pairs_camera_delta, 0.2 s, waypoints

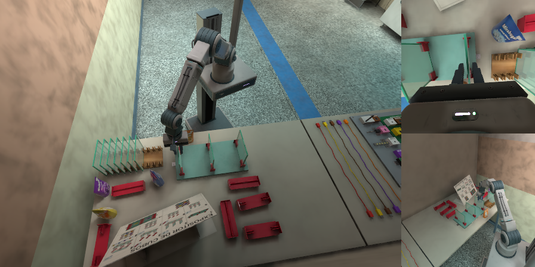R -111 90 900, 3 66 75, -99 12 -7, 20. Base. Camera 1825, -1 -53 -85

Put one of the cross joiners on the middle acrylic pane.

position x=+0 y=-26 z=-43 rotation rx=-0.1 ry=+0.4 rz=-0.2 grip=+40
